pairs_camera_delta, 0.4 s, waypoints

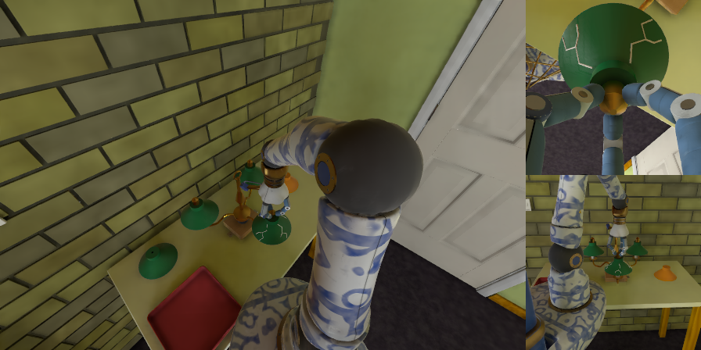R 32 126 699, 0 72 69, 61 -55 57, 18, tips 0 -17 145, 15 9 145, -15 8 145. Base. Camera 813, 0 -72 -70

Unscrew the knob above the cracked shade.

position x=+0 y=-1 z=-1 rotation rx=+0.1 ry=-36.3 rz=-35.1 grip=-15 thumb thumb_x=+0 thumb_y=+19 thumb_z=-10 index index_x=-24 index_y=-14 index_z=-16 middle middle_x=+24 middle_y=-13 middle_z=-16 | base forward=+0 left=+0 turn_left=+0.0
